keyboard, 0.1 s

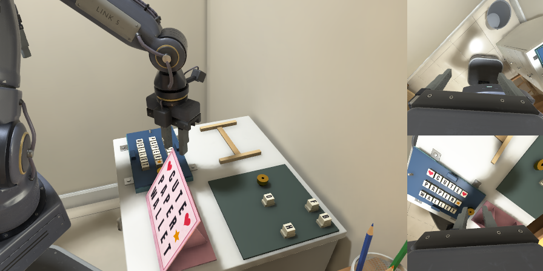R -66 407 532, 0 100 -1, 84 0 -55, 33. L -532 268 793, 0 100 0, 89 0 -46, 110. Base. Camera 1226, 0 58 82, 100 1 0

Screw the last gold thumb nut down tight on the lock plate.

R> d15 f2 q11 z4
